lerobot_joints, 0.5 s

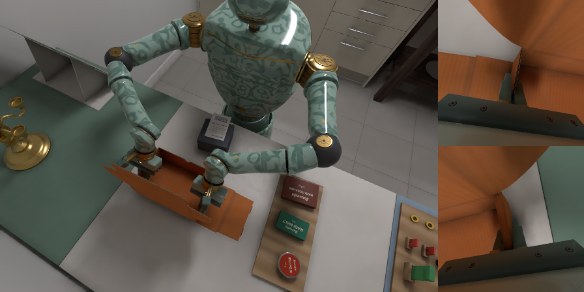R joints 109 31 -102 90 89 -78 86, 674 -154 27, 46 0 -89, 3 -100 2, 9. L joints 112 22 -109 91 81 -74 101, 668 88 20, 55 -2 -84, 0 -100 2, 2. Torso joints 181. Base. Camera 792 211 803, -42 -21 -88, -47 88 1
{"right_j1.pos": 109.0, "right_j2.pos": 31.1, "right_j3.pos": -102.1, "right_j4.pos": 89.5, "right_j5.pos": 89.1, "right_j6.pos": -78.1, "right_j7.pos": 86.0, "right_grip.pos": 8, "left_j1.pos": 111.7, "left_j2.pos": 22.1, "left_j3.pos": -108.9, "left_j4.pos": 90.7, "left_j5.pos": 81.4, "left_j6.pos": -73.6, "left_j7.pos": 101.1, "left_grip.pos": 2, "t1.pos": 180.6, "forward.pos": 0.0, "left.pos": 0.0, "turn_left.pos": 0.0}

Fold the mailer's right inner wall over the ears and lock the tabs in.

{"right_j1.pos": 107.5, "right_j2.pos": 31.2, "right_j3.pos": -102.0, "right_j4.pos": 89.4, "right_j5.pos": 86.6, "right_j6.pos": -76.2, "right_j7.pos": 86.7, "right_grip.pos": 8, "left_j1.pos": 111.3, "left_j2.pos": 21.4, "left_j3.pos": -109.4, "left_j4.pos": 89.5, "left_j5.pos": 82.1, "left_j6.pos": -74.1, "left_j7.pos": 100.4, "left_grip.pos": 0, "t1.pos": 180.8, "forward.pos": 0.1, "left.pos": -0.2, "turn_left.pos": -0.1}
